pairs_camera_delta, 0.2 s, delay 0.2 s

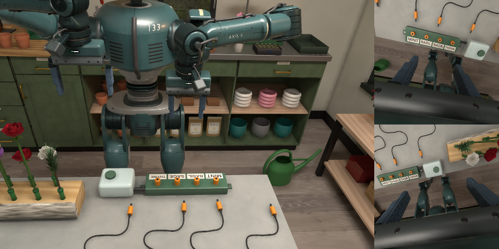R -252 -87 703, -4 83 56, -100 0 -7, 110. L -2 -31 778, -4 80 60, -100 0 -7, 69. Base. Camera 1562, 4 -83 -56

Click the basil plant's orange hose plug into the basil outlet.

R: position x=+0 y=+0 z=+0 | L: position x=-61 y=+83 z=+13 rotation rx=+3.1 ry=+0.1 rz=+0.3 grip=-25 | base forward=+0 left=+0 turn_left=+0.0
